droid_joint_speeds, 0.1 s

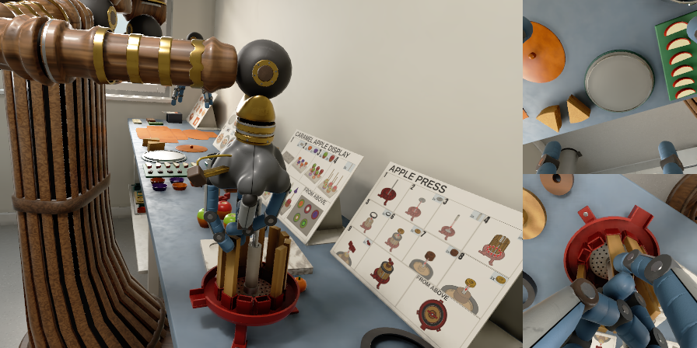R joints 94 80 -91 98 85 -92 -89, 498 -667 197, -4 9 -100, -6 99 9, 0, tips 0 34 121, 19 0 182, 1 19 182, 18 0 148. L joints -49 -66 103 138 83 -116 138, 217 600 287, 0 0 -100, 71 -71 0, 195, tips 0 110 179, 110 0 179, 0 -110 179, -110 0 179. Torso joints 447. Base. Camera 495 -1229 479, 5 96 -28, 100 -2 9

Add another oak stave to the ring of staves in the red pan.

[0.00, -0.07, -0.05, -0.03, -0.08, 0.05, -0.02, 1.00, 0.000, 0.000, 0.000, 0.000, 0.000, 0.000, 0.000, 0.000, 0.000, 0.000, 0.000, 0.000, 0.00, 0.00, 0.00, 0.00, 0.00, 0.00, 0.00, 0.00, 0.000, 0.000, 0.000, 0.000, 0.000, 0.000, 0.000, 0.000, 0.000, 0.000, 0.000, 0.000, 0.000, 0.000, 0.000, 0.00]
